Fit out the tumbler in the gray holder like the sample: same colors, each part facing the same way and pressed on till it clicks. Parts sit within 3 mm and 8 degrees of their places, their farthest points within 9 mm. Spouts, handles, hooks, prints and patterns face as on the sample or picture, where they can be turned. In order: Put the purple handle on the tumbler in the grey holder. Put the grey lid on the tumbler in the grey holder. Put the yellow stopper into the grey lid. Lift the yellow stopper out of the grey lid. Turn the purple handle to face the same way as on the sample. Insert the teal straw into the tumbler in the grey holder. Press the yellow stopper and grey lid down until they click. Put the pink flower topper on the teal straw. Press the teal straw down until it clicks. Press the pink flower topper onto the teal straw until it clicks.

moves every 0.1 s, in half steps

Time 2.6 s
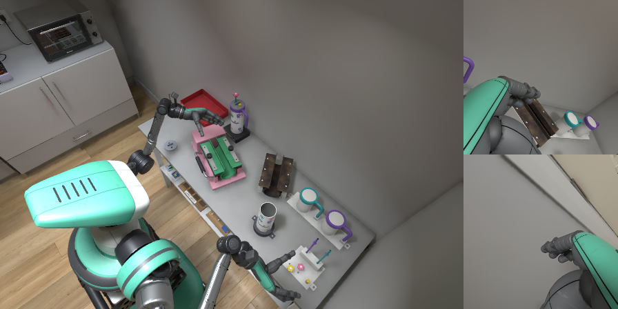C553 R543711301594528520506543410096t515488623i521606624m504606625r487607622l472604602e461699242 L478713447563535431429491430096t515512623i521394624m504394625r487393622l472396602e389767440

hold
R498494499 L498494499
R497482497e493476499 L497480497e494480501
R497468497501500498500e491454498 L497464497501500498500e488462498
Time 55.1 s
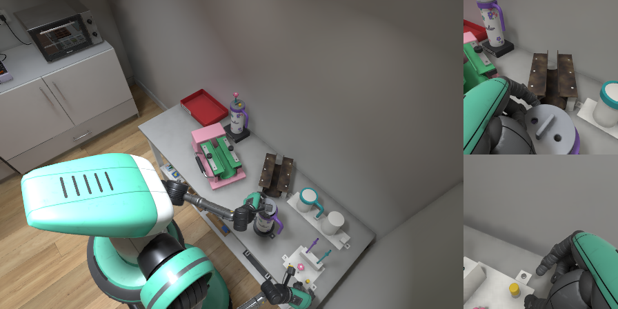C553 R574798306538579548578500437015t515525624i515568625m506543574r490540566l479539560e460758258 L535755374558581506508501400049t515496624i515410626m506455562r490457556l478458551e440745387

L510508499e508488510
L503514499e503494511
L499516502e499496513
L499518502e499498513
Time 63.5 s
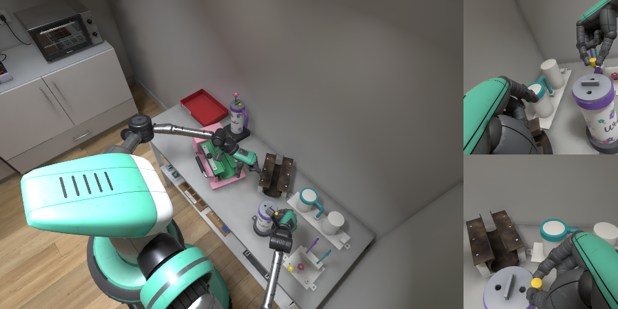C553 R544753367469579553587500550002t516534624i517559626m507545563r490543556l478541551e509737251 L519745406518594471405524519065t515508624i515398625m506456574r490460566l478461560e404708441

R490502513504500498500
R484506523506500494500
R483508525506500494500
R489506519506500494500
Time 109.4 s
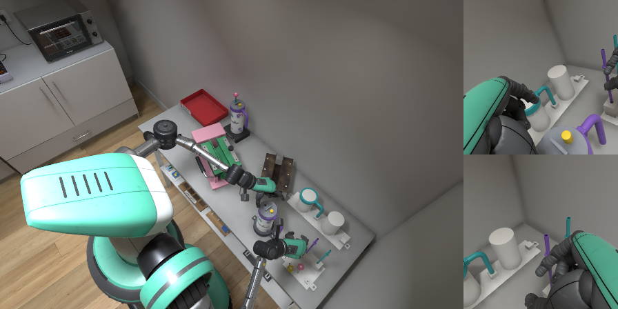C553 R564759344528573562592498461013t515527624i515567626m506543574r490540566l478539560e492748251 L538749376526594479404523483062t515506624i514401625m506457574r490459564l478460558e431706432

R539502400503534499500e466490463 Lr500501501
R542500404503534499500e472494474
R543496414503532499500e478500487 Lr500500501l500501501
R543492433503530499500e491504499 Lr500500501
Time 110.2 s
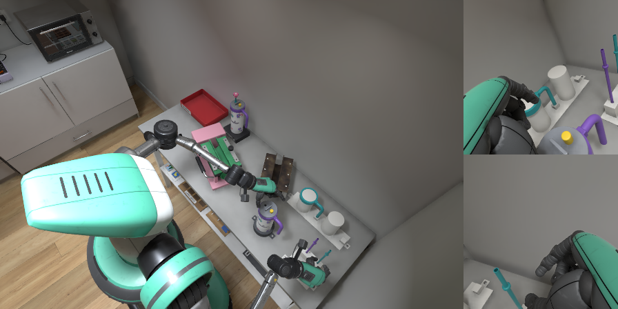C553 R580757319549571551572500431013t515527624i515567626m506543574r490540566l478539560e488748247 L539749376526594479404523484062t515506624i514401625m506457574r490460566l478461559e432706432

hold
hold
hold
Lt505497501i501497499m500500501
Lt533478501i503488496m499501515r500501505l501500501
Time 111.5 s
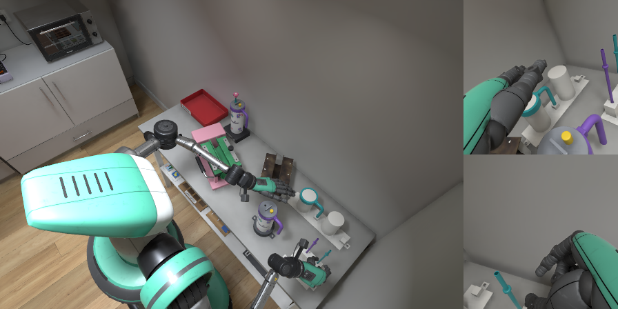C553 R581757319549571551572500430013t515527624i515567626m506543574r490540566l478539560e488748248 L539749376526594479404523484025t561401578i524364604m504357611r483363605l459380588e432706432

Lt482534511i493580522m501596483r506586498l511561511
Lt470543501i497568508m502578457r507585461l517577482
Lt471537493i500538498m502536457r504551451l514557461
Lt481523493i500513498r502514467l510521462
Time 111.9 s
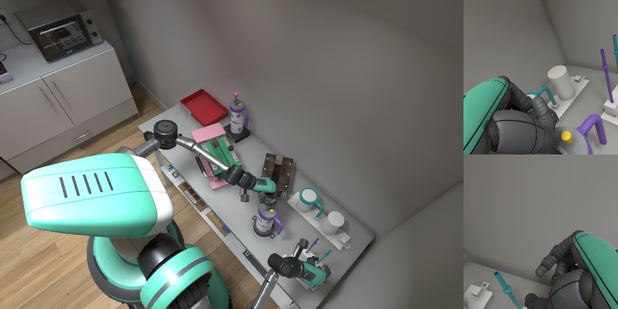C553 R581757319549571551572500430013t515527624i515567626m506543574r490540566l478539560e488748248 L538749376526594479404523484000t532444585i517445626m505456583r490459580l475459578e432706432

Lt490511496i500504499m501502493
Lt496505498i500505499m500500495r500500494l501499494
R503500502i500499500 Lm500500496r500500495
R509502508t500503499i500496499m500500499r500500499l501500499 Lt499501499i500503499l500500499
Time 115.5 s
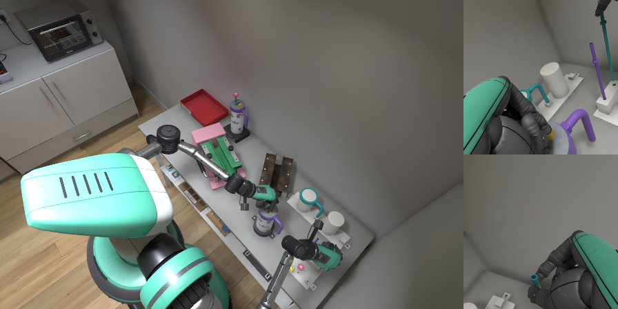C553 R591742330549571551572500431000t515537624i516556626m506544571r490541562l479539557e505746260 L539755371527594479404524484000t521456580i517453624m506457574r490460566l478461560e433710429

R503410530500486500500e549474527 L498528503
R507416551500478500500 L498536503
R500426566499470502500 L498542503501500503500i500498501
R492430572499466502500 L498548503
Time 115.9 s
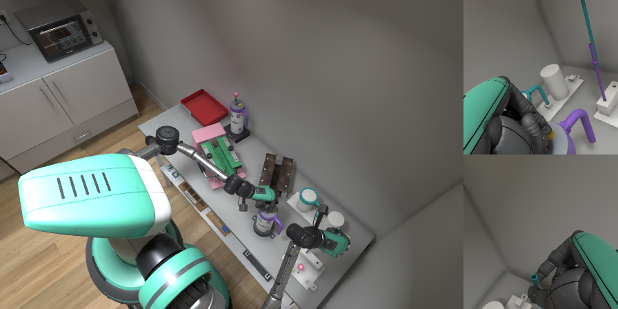C553 R590723339541571557581500442000t515537624i516556626m506544571r490541562l479539557e515741267 L539756371529593479405527485000t521456580i517453624m506457574r490460566l478461560e433712429

R476434567500466500500
R460434555502468501500
R446438531502474501500e520480514
R440444511500480500500
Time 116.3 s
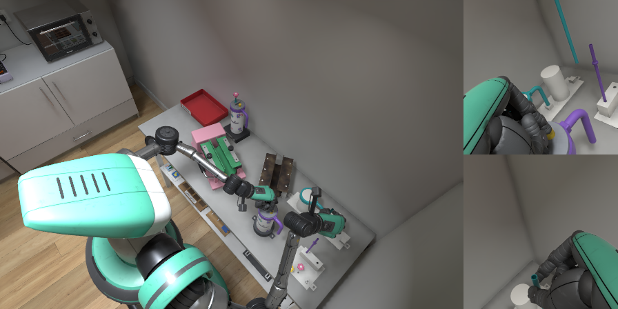C553 R581709351527571565592500461000t515537624i516556626m506544571r490541562l479539557e521737273 L538756371530593479405527485000t521456580i518452624m506457574r490460566l478461560e432712429

R447454496500486500500 Li499498500
R457468493
R474480493501496503500 L501550503i499499500
R486488496501496503500
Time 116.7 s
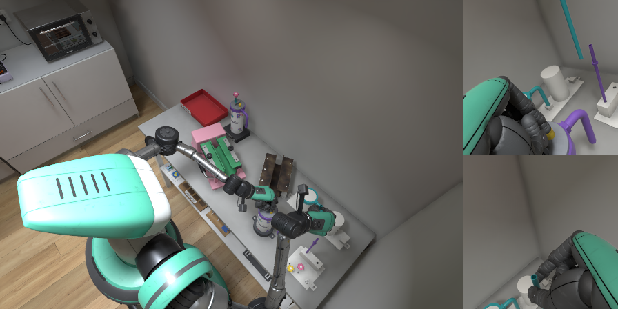C553 R570701349523571567595500467000t515537624i516556626m506544571r490541562l479539557e523735274 L539756371530593479405528485000t521456580i517452624m506457574r490460566l478461560e433712429

R498496499 Li499499501
Li499500500
hold
Li500501500
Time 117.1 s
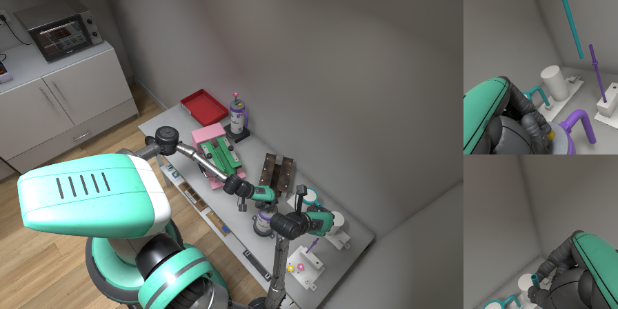C553 R568700348522571567595500469000t515537624i516556626m506544571r490541562l479539557e523735274 L539756371530593479405527485000t521456580i517452624m506457574r490460566l478461560e433712429

hold
hold
Li499498500
R511504504
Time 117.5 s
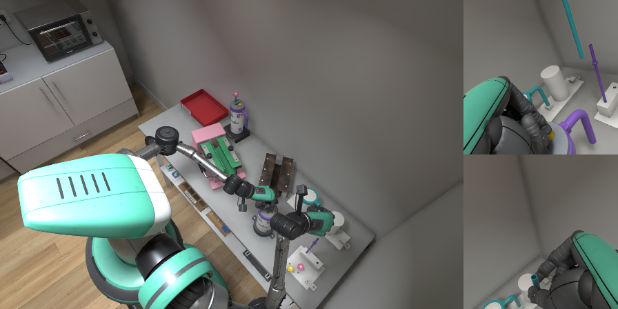C553 R569700349522571567595500469000t515537624i516556626m506544571r490541562l479539557e523735274 L539756371530593479405527485000t521456580i517453624m506457574r490460566l478461560e433712429

R513506506
Li499496501
R510504503 Li499499501
Li498494502
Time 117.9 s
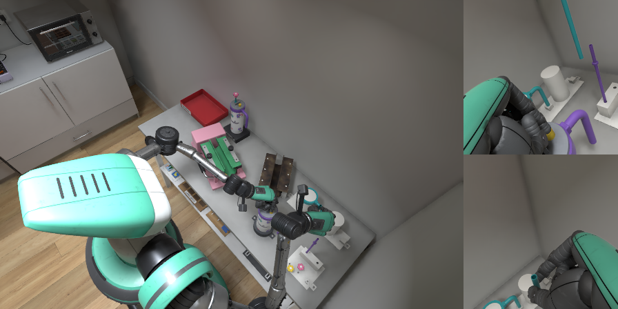C553 R569701349522571567595500469000t515537624i516556626m506544571r490541562l479539557e523735274 L539756371530593479405527485000t521456580i517452624m506457574r490460566l478461560e433712429

Li499499500
L500546504
L502536504i499498500e504500498
R505504503 L502526504
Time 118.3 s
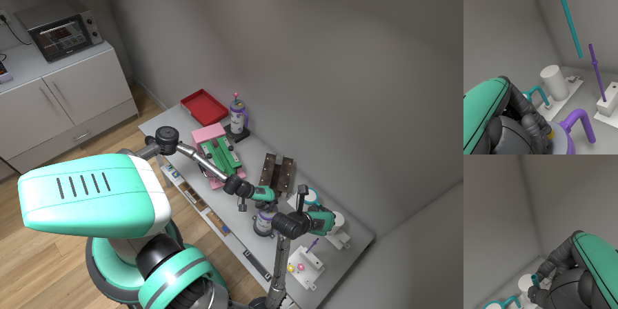C553 R570701349522571567595500468000t515537624i516556626m506544571r490541562l479539557e523735274 L539756371530593479405527485000t521456580i517453624m506457574r490460566l478461560e433711429

R498502508500498500500 L501508503
R489498514500494500500 L500490504
R477496526500488500500 L498470508501502503500
R462494536500484500500 L491454518500506500500i499498501
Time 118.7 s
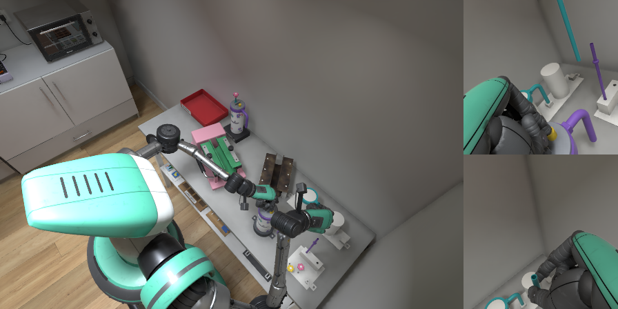C553 R568701351520571568596500471000t515537624i516556626m506544571r490541562l479539557e523735275 L539755371527594480404524484000t521456580i517453624m506457574r490460566l478461560e433709430

R448492548500478500500 L474458543500512500500i500498501
R437492558500474500500e507496527 L459470569499520502500i500499500e438456544
R431496568500468500500 L447480587499526502500e423452547
R429500572500466500500 L446484594500528500500e417454541
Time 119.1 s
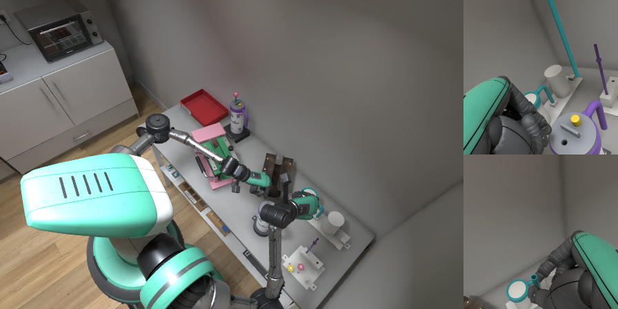C553 R555699363507571570600500491000t515537624i516556626m506544571r490541562l479539557e525734281 L531747384524594476403524497000t521456580i518454624m506457574r490460566l478461560e422700438

R429506567500470500500 L447486592500528500500e423464531
R433506557500476500500 L453486586500526500500e431480521
R442510547502482501500 L459490571500522500500
R452506534502488501500 L468492553500516500500i500498501
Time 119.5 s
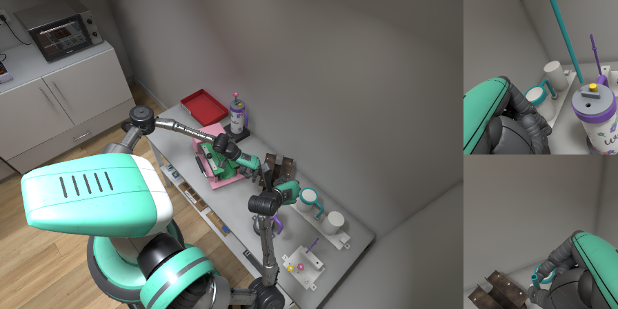C553 R540701376494571570600500509000t515537624i516556626m506544571r490541562l479539557e524736289 L521744402520594473404524514000t521456580i518454624m506457574r490460566l478461560e408696443

R466506522500492500500 L479496534499512502500
R481504512 L488496521
R492502505 L495500509
L499500502500502500500
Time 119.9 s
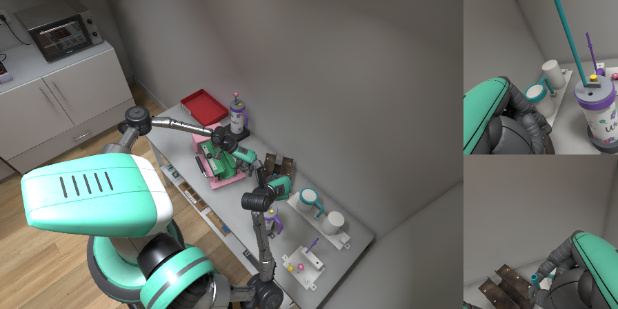C553 R535701379492571570599500512000t515537624i516556626m506544571r490541562l479539557e524736292 L518743407518594471405524519000t521456580i518452624m506457574r490460566l478461560e404698443

hold
hold
hold
hold
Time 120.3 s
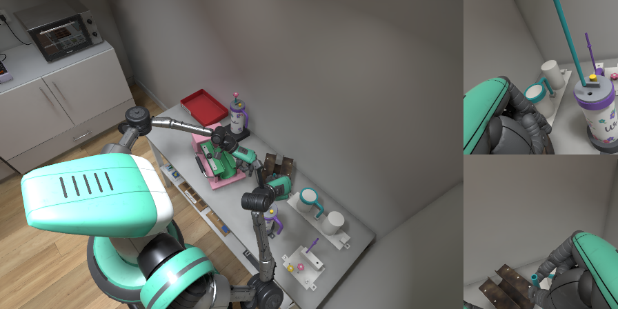C553 R535701379492571570599500512000t515537624i516556626m506544571r490541562l479539557e524736292 L518743407518594471405524520000t521456580i518452625m506457574r490460566l478461560e404698443

R498498499
R495498497
R493498496
hold
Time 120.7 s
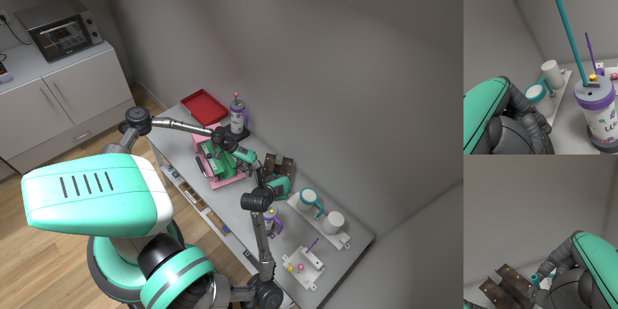C553 R534701379492571570599500512000t515537624i516556626m506544571r490541562l479539557e524736292 L518744407518594471405524520000t521456580i518452625m506457574r490460566l478461560e404698443

hold
hold
R500502500
R500506500
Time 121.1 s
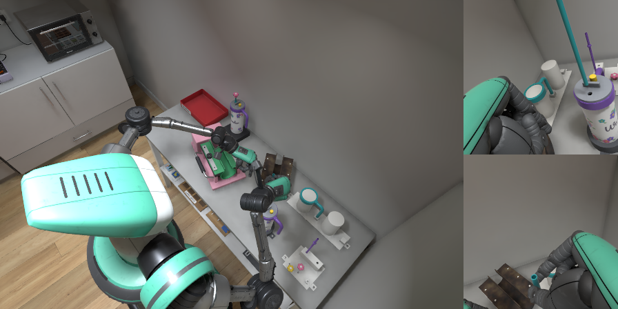C553 R534701379492571570599500512000t515537624i516556626m506544571r490541562l479539557e524736292 L518744407518594471405524520000t521456580i518452625m506457574r490460566l478461560e404698443

R500510500
R500512500
R498514499
R498514499
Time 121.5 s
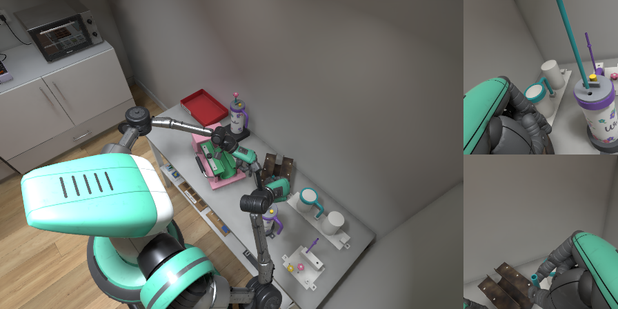C553 R534704379492571570599500512000t515537624i516556626m506544571r490541562l479539557e522738290 L518744407518594471405524520000t521456580i518452625m506457574r490460566l478461560e404698443

R500516500
R500516500
R500516500
R500514500
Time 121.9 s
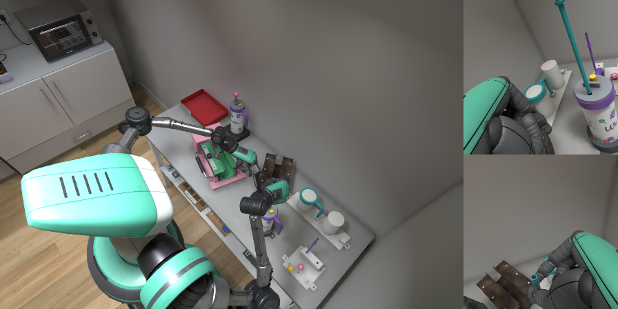C553 R534708379492571570599500512000t515537624i516556626m506544571r490541562l479539557e521739288 L518744407518594471405524520000t521456580i518452625m506457574r490460566l478461560e404698443

R500514500
R498514499
hold
hold
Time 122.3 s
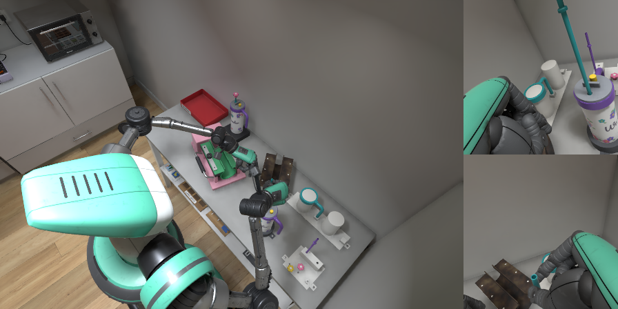C553 R534710379492571570599500512000t515537624i516556626m506544571r490541562l479539557e520741286 L518744407518594471405524520000t521456580i518452625m506457574r490460566l478461560e404698443

hold
hold
R500508500
R500518500
R501532498
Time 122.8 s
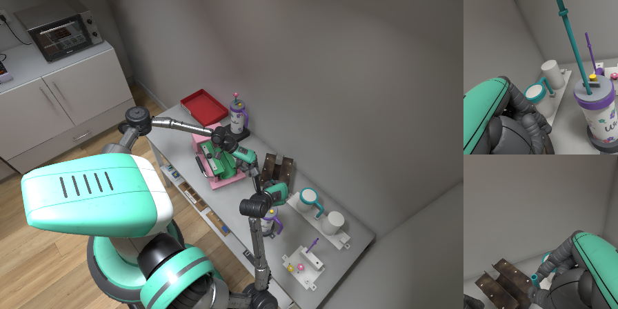C553 R534711379492571570599500512000t515537624i516556626m506544571r490541562l479539557e519742285 L518744407518594471405524520000t521456580i518452625m506457574r490460566l478461560e404698443

R501544498
R501554498
R500558500
R500562500
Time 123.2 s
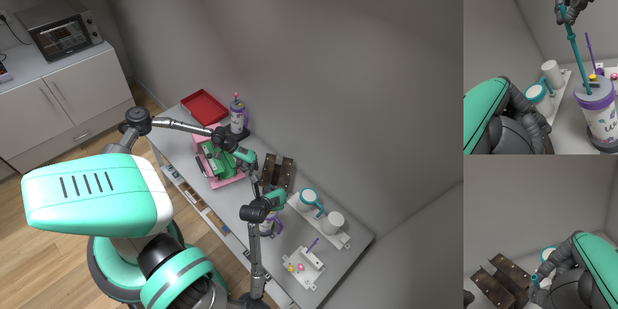C553 R534722379491571570599500512000t515537624i516556626m506544571r490541562l479539557e514746278 L518744407518594471405524520000t521456580i518452625m506457574r490460566l478461560e404698443

R498568499e470514454
R498572499
R498572499500498500500
R498572499
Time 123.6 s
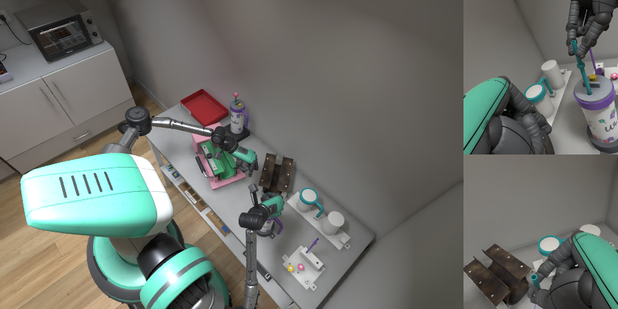C553 R534737379491571570599500512000t515537624i516556626m506544571r490541562l479539557e507748269 L518744407518594471405524520000t521456580i518452625m506457574r490460566l478461560e404698443

R500570500
R500562500
R500548500
R498534499
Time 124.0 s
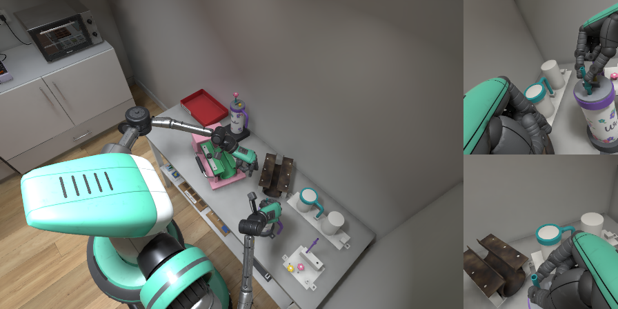C553 R534749379491571570599500513000t515537624i516556626m506544571r490541562l479539557e501750264 L518744407518594471405524520000t521456580i518452625m506457574r490460566l478461560e404698443

R498524499
R500516500
R500512500
hold
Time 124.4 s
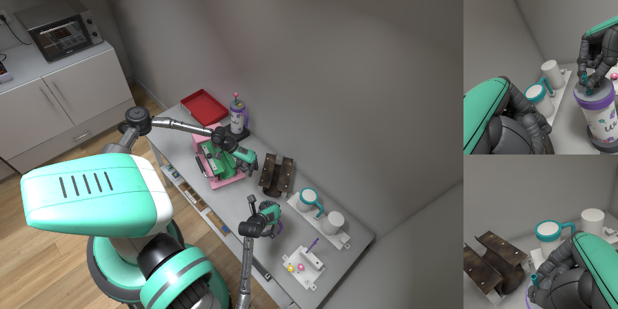C553 R534753379491570570599500513000t516537624i516556626m506544571r490541562l479539557e500751263 L518744407518594471405524520000t521456580i518452625m506457574r490460566l478461560e404698443

hold
R500506500
hold
Rt499501500m500500499l500501499
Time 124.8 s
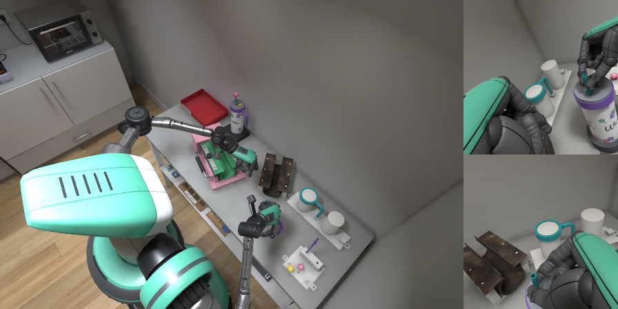C553 R534753379491570570599500513000t516537624i516556626m506544571r490541562l479539557e500751263 L518744407518594471405524520000t521456580i518452625m506457574r490460566l478461560e404698443

Rt500501500i500499500l500500499
Rt500499500i500501500m500500501l500499500
Rt500499500i500502500m500500501l500499501
Rt500498500i500502500
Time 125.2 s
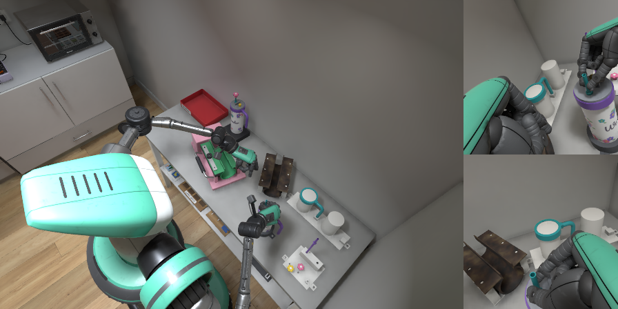C553 R534754379491571570599500513000t517536624i516557626m507544571r490541562l479539556e499751263 L518744407518594471405524520000t521456580i518452625m506457574r490460566l478461560e404698443

Rt500497500i500503500
Rt499496500i499504500
Rt499498500i499504500m500500501r500500501
Rt499498500m500500502r500500502l500500501
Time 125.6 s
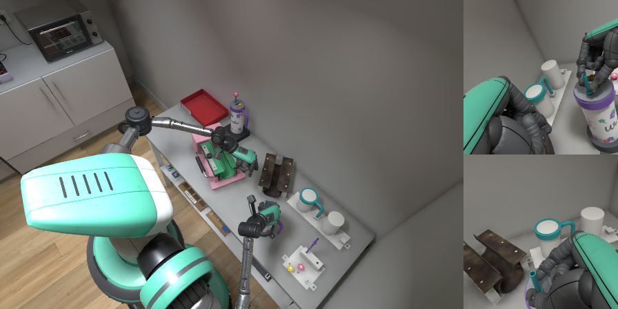C553 R534754379491571570599500513005t516532624i515561626m507544571r490541563l479539557e499751263 L518744407518594471405524520000t521456580i518452625m506457574r490460566l478461560e404698443

Rl500500502
R501498498m500500502r500500502
R501496491 L503498495500498500500
R503494483t500498500i500502499r500499501e507488481 L507498488500494500500
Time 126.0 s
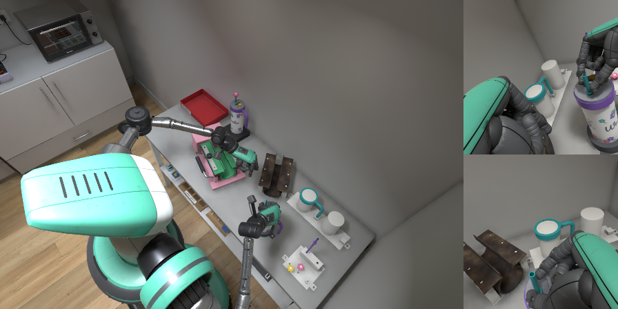C553 R534754378491571570599500513007t515532624i515563626m507544574r490541565l478539559e499751262 L518744407518594471405524519000t521456580i518452625m506457574r490460566l478461560e404698443

R508492467497502501500t500492500i500507499r500499501l501500501 L514496476500490500500
R515490455497506501500t500487500i500513500 L521494466500484500500
R527490444493510500500t500487500i500513500 L529494452500478500500
R536494436489514503500 L534492443500474500500
